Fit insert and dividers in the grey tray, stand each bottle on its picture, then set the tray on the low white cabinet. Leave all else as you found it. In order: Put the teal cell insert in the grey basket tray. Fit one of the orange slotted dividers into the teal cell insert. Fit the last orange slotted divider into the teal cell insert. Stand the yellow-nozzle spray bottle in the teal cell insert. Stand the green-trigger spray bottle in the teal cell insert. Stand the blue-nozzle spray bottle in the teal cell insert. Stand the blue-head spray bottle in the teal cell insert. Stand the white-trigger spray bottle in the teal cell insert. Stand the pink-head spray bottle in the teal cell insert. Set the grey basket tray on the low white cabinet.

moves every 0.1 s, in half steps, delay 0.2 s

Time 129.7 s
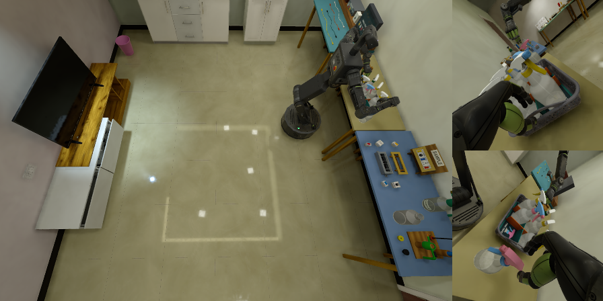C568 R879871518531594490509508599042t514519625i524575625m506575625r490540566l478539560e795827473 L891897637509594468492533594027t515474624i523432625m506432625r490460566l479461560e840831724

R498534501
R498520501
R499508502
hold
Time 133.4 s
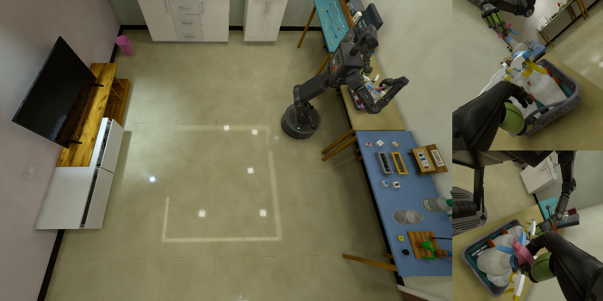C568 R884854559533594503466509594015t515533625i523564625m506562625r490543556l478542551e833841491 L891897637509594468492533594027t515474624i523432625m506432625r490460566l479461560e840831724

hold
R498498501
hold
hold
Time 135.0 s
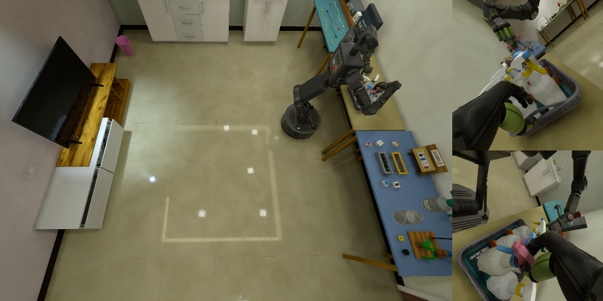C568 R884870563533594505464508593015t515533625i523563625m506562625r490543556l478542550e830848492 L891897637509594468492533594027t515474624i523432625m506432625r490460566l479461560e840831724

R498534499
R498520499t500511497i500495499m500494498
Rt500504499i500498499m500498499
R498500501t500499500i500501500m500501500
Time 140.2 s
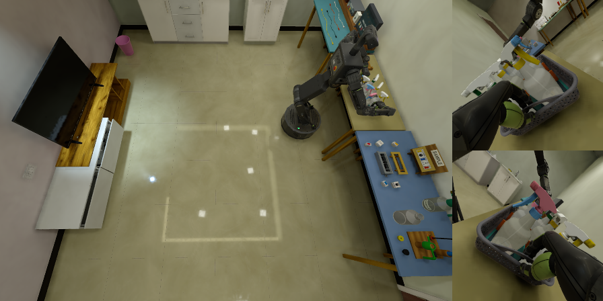C568 R899907544504594532493468594003t515537624i524554626m506555625r490540566l479539559e829860501 L892906634509594468492533594001t515461625i524443625m506447626r490460566l479461560e843835721

Rt500504500 Li500505500
Ri500497499m500499500 Lt500494498i499502499m500503498l500500499
R498494499t501510496i498492497m500496497r500500499l500500499 L498492501t502479491i498508496m499511494r500500498l500500498
R498488499t503525488i496485494m499489493r500500498l500501498 L498486501t504464480i496516491m498518489r500500497l500500497
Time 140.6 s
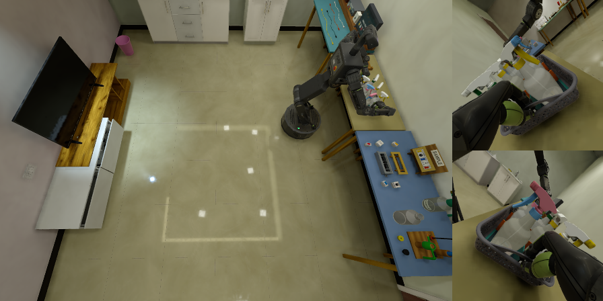C568 R899907544504594532493468594000t515540625i524551626m506551625r490540566l479539559e829860501 L892906634509594468492533594000t516458625i524447626m506449626r490460566l479461560e843835721

R498478501t505538476i493478489m498482488r500500497l501500497 L500478500t506458473i495520489m498521486l501500497
R498468501t505539475i492478488m497483489r500500497l501500497 L498472501t506461474r500500497
R498464501t505540474i490479488m497483489r500500497l501500498 L498464501r500500497l501499498
R496464501t506538476i492478488r500500497l500500498 L498462501l501499498
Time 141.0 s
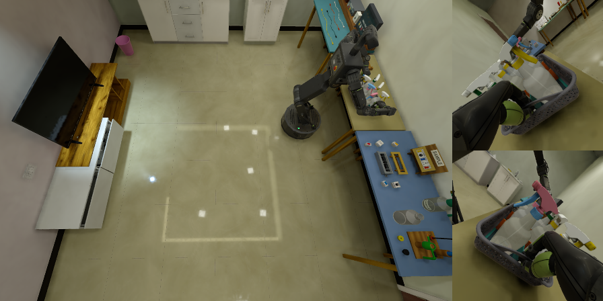C568 R899904544504595532493468594000t516544623i524549625m506547623r491540563l479539556e829859499 L892903634509594468492533594000t516453623i524448624m506452624r490460563l479461556e843834722

R496462501i492477488r500500497l500500498 L498462501r500500497l500500498
R498466501l500500498 L498468499l500500498
R498472501r500501497l500501498 L498474499r500499497l500500498
R498478501l500501498 L498480501l500499498
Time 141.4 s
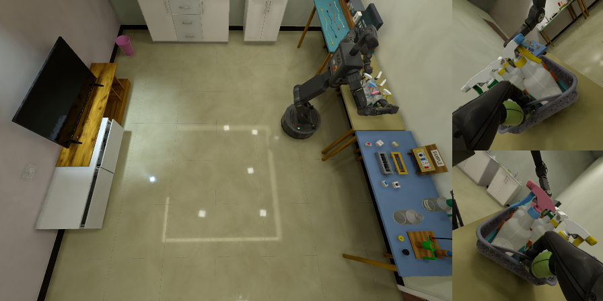C568 R899897544504595532493468594000t516544623i524549625m506545622r491540559l479539554e829857498 L892896634510594468492533594000t516452623i524448625m506452624r490460560l479460554e842830723

Lr500499498l500499498
Rr499501499l500501499 L498494501r500499498
Ll500499499
Lr500499499
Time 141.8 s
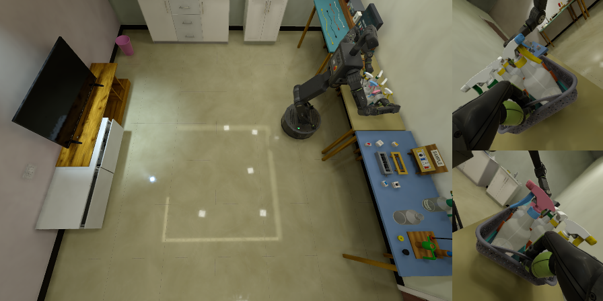C568 R899895544504594532493468594000t516544623i524549625m506545622r491541557l479540552e829857497 L892893634509594468492533594000t516452622i524448625m506452624r490459557l478459552e842829723

Rr500501499l500501499 Lr500498499
hold
hold
R496494501499498498500 L498496499
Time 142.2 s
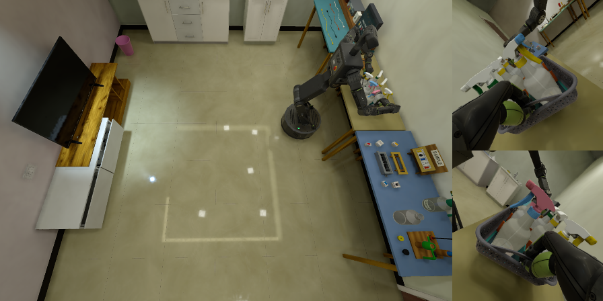C568 R899895544504594533493468594000t516544623i524549625m506545622r490542556l478542551e829857497 L892893634509594468492533594000t516452622i524448625m506452624r490457556l478458551e842829723

hold
R498496501
hold
hold
B499499499
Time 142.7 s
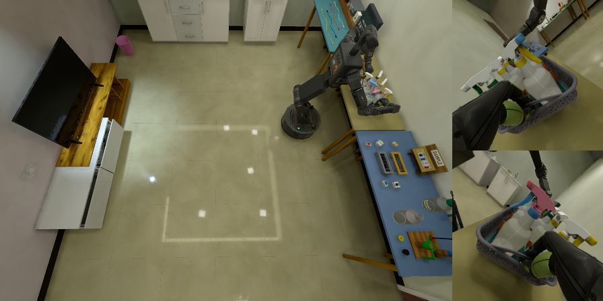C568 R899895544504595532492468594000t516544623i524549625m506545622r490542556l478542551e829857497 L892894634509594468492533594000t516452623i524448625m506452624r490457556l478458551e842829723

B495496494
B490491488
B485486482
B479482476
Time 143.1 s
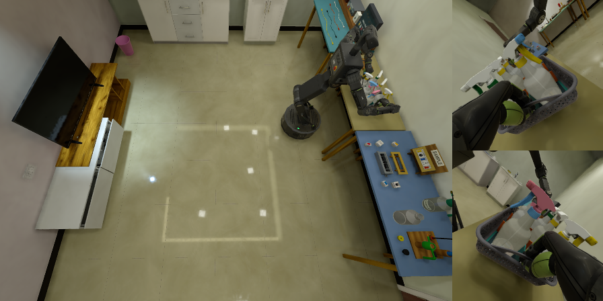C568 R897895542504595532493468595000t516544623i524549625m506545622r490542556l478542551e824857495 L892894633509594467493533594000t516452623i524448625m506452624r490457556l478458551e841829721

B474478470
B469474465
B465470460
B461468455
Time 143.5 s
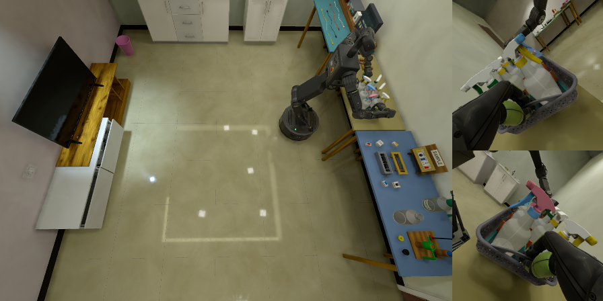C568 R881895525507595532501468595000t516544623i524549625m506545622r490542556l478542551e802857483 L882894616506594467501533594000t516452623i524448625m506452624r490457556l478458551e840829707

B457465451
Rt505537477i491477487r500501500 B454462448
B451460445
B448459442
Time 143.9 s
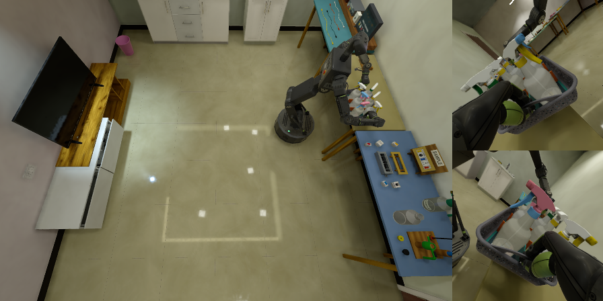C568 R849895499511595530514468594000t516544623i524549625m506545622r490542556l478542551e764857468 L863894588502594466514533593000t516452623i524448625m506452624r490457556l478458551e834829684

B446457439
B445456438
B445456438
B445456438
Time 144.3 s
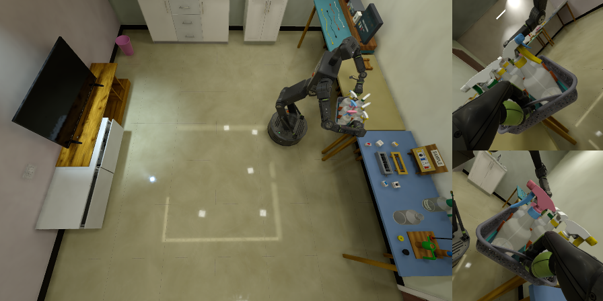C568 R803895472517594528531468589000t516544623i524548625m506545622r490543556l478542551e713857457 L834894558495594467531533589000t516452623i524448625m506452624r490457556l478458551e822829657

B445456438
B446457439
B448459441
R500494506500500500500 B450460444
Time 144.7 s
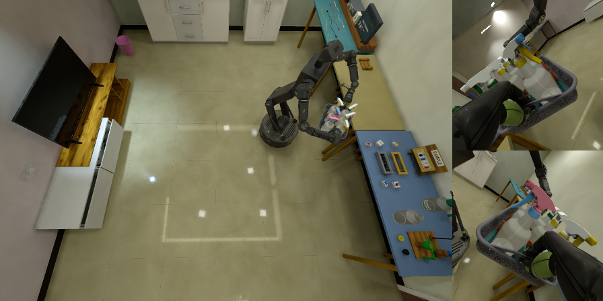C568 R750895454522594524548468582000t516544623i524548625m506545622r490543556l478542551e660857457 L797894532489594468548533582000t516452623i524448625m506452624r490457556l478458551e804829631

B453462447
B456464450
R503496503 B459466453
B464469458
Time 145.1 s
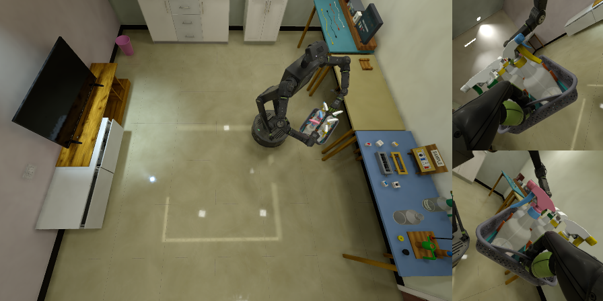C568 R701895447526594520561467572000t516544623i524548625m506545622r490543556l478542551e614857465 L760893516484594471561533572000t516452623i524448625m506452624r490457556l478458551e785829613

B468473463
B473477469
B478481474
B483486480
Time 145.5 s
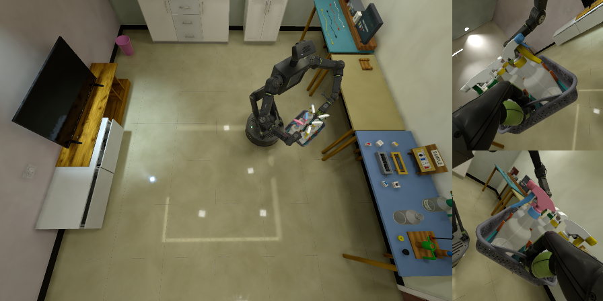C568 R665895447528594517570467564000t516544623i524548625m506545622r490543556l478542551e583857474 L732893507481594473569533564000t516452623i524448625m506452624r490457556l478458551e770829601

B488490486
B493494492
hold
hold
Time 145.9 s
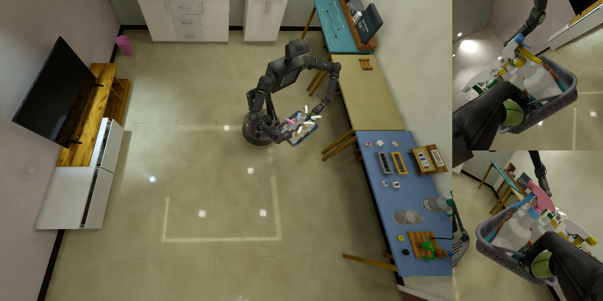C568 R649895448529594515573468560000t516544623i524548625m506545622r490543556l478542551e571857479 L720893505479594474573533560000t516452623i524448625m506452624r490457556l478458551e764829597

hold
hold
hold
L495494503
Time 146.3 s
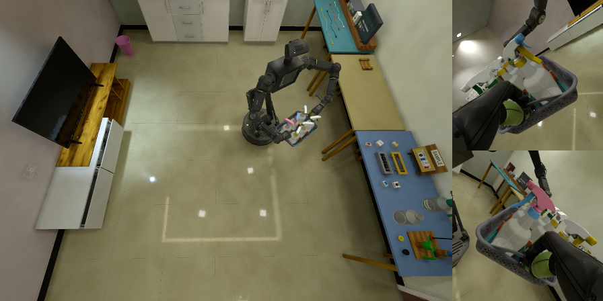C568 R650895448529594515573468560000t516544623i524548625m506545622r490543556l478542551e571857479 L720894505479594474573533560000t516452623i524448625m506452624r490457556l478458551e764829597

hold
hold
hold
R499496502 L499496502
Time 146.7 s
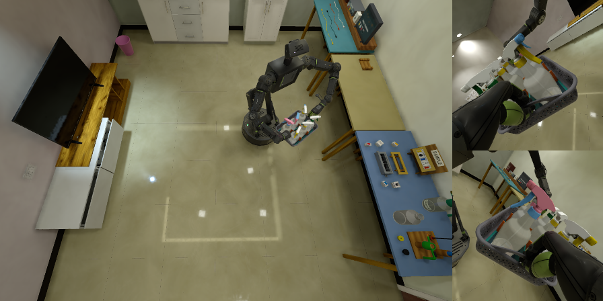C568 R649895448529594515573468560000t516544623i524548625m506545622r490543556l478542551e571857479 L720893505479594474573533560000t516452623i524448625m506452624r490457556l478458551e764829598

B502499498
B504499496
B507498494
R500496500 B510497492
B512495490
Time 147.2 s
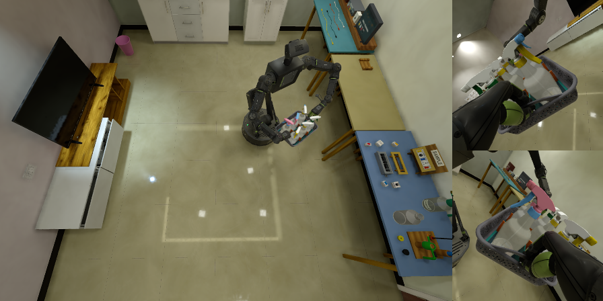C568 R648895447529594515574468559000t516544623i525548625m506545622r490543556l478542551e570857478 L719893503479594474574533559000t516452622i524448625m506452624r490457556l478458551e765829595

B514495487
B517494485
B520493483
B521492482
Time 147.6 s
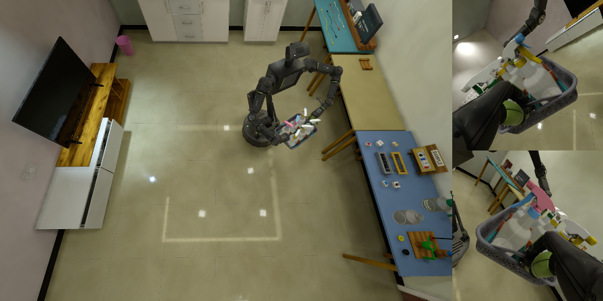C568 R644895440530594514576468556000t516544623i525548625m506545622r490543556l478542551e568857474 L717893493478594475576533556000t516452622i524448625m506452624r490457556l478458551e766829583

B523492479
B526491477
Rt505536478i491476486 B529489475
B531488473
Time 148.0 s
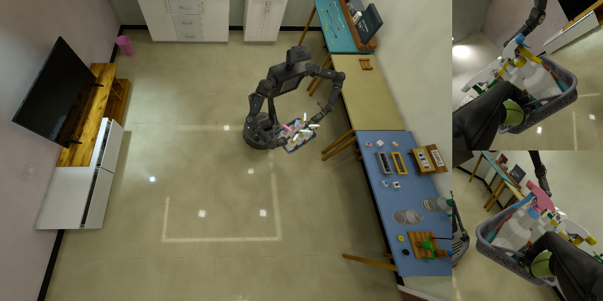C568 R637895429531594512579468551000t516544623i525548625m506545622r490543556l478542551e563857468 L714893477476594476579533551000t516452622i524448625m506452624r490457556l478458551e768829564

B533488471
B534487469
B536486467
B539486466
